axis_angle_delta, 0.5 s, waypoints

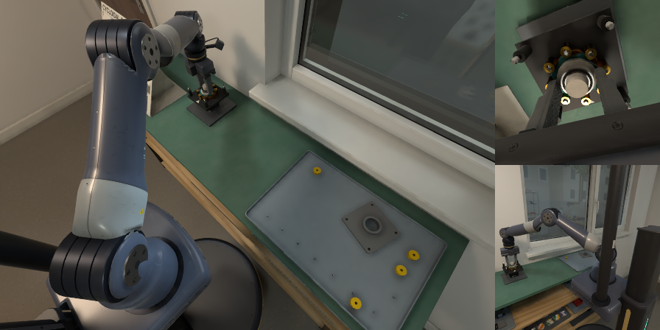R 564 396 112, 0 0 -100, -4 -100 0, 41. Base. Camera 207 -234 691, 32 40 -86, 70 -71 -7

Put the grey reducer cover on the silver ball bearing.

position: 0.0 -2.7 3.7; rotation: 0.14 -0.25 -0.96 0.5; gripper: 6.0
base: 0.0 0.0 0.0
